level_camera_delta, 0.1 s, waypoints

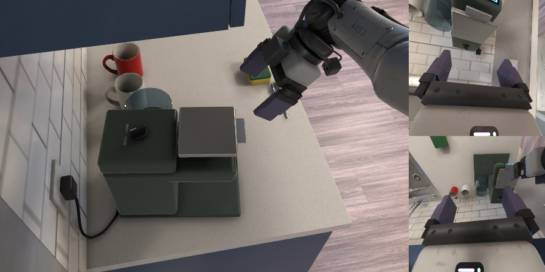R 99 347 651, 0 100 0, 17 0 -98, 94. L 88 506 474, -61 79 -10, 16 0 -99, 94. Camera 1791, -1 80 59, 100 1 0

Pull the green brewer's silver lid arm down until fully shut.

done
